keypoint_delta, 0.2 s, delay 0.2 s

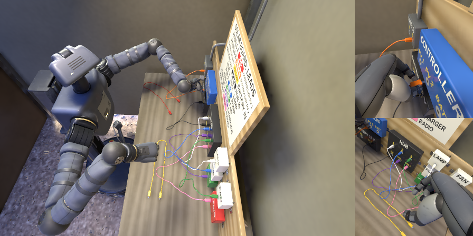R -88 753 333, -6 97 25, 97 0 25, 24, tips 15 20 125, 15 74 125, 7 43 74, -10 40 66, -21 39 60. L 199 904 836, 62 78 3, 6 -1 -100, 2, tips 18 -35 124, 16 -59 125, 7 -45 63, -10 -44 55, -22 -42 51. Base. Camera 1116, 4 83 56, 100 -5 0

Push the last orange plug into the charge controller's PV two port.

R500500500505500501496500499t500500500i500500500m500500500r500500500l500501500 L507500499500501505501501496t500485495i502516494m500500500r500500500l501501500 B500500500
